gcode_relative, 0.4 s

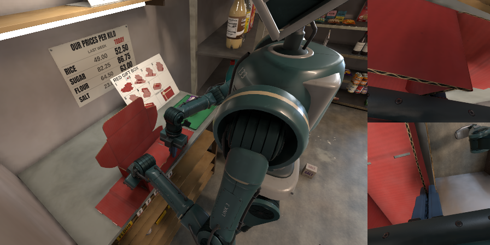R 357 95 59, 5 13 -99, -100 6 -4, 2. L 460 266 21, 51 -1 -86, 2 100 0, 2. Base. Camera 51 514 698, 37 -65 -66, -89 -46 -5

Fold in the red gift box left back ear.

T1 G91 G1 X0.1 Y0.3 Z0.4 A-0.2 B-0.1 C0.1 S24.4
T2 G91 G1 X0.0 Y0.0 Z0.0 A0.0 B0.0 C0.0 S0.0
